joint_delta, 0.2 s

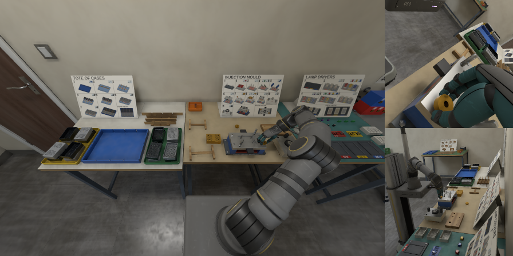R joints 54 53 25 61 7 94 -131, 433 -237 95, 0 0 -100, -11 99 0, 20, tips 14 22 104, 20 54 106, 5 55 105. Torso joints 555. Base. Head 0 48. Camera 18 158 675, 67 0 -74, 0 -100 0

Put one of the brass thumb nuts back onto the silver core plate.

R574381487702639273683485t500512497i499494498m500494498 B500500500 E501501
